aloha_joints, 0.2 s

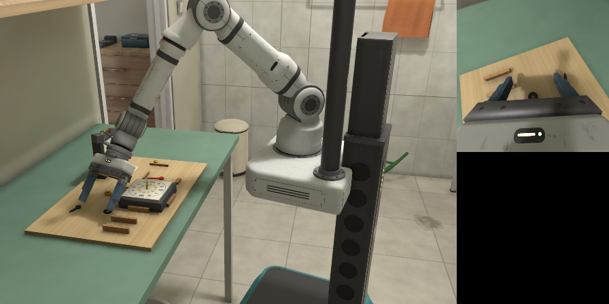R joints -45 41 106 97 27 50, 439 524 56, 5 69 -72, 100 -8 0, 87. Torso joints 486. Camera -309 1289 626, 40 -83 -39, -90 -43 -1
[-0.791, 0.722, 1.858, 1.700, 0.466, 0.877, 0.79, 0.486]

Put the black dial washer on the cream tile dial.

[-0.835, 0.670, 1.918, 1.691, 0.270, 1.061, 0.43, 0.485]
